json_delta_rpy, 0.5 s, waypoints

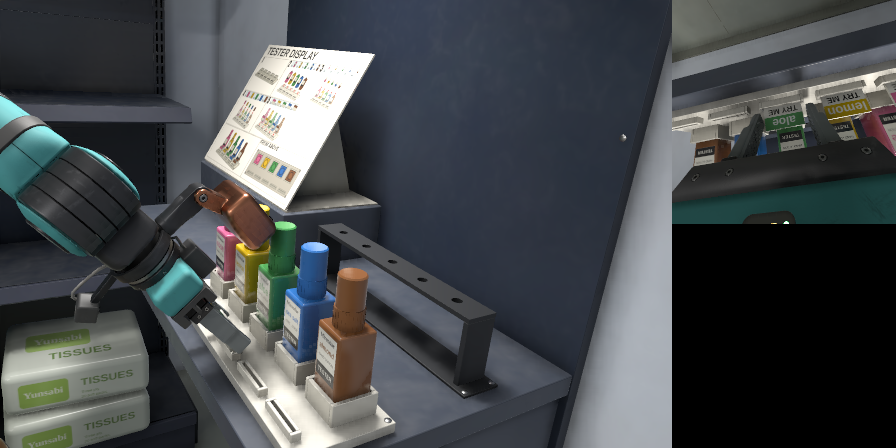R 634 -127 841, 62 26 -74, -38 92 0, 60. Camera 650 -708 1165, 17 94 -31, 99 -15 9

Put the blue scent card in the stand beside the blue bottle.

{"arm": {"position": {"x": -4.5, "y": 7.9, "z": 57.2}}}
